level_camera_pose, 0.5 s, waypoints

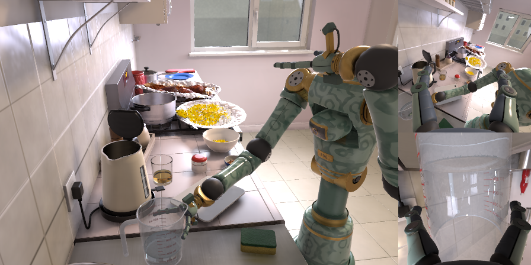R -88 535 638, -71 22 -66, 68 1 -73, 83, tips 0 -61 89, 0 62 89. L 195 97 602, -41 7 91, 89 -16 42, 83, tips 0 50 96, 0 -49 97. Camera 1531, 0 39 92, 100 1 0
R478634410429522434568501427083t500500500i500500500 L549524401459507591589484542083t500500500i500500500

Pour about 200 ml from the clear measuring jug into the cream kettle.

R476634408428522434568501427083t500499500i500499500
